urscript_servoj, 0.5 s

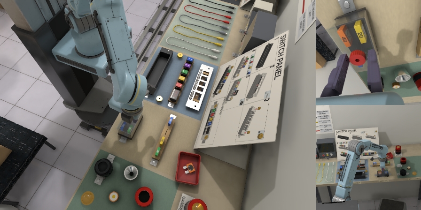R joints 31 33 -13 98 -7 59 31, 459 -337 73, 0 -1 -100, 100 -8 0, 33. Torso joints 470. Camera 619 -590 715, -14 46 -88, 93 37 4
servoj([0.5411, 0.5731, -0.2291, 1.7063, -0.1176, 1.0234, 0.5456])
rq_move(138)
set_torso([0.470])

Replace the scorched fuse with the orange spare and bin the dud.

servoj([0.7337, 0.5326, 0.0627, 1.7673, -0.3067, 0.9767, -0.4038])
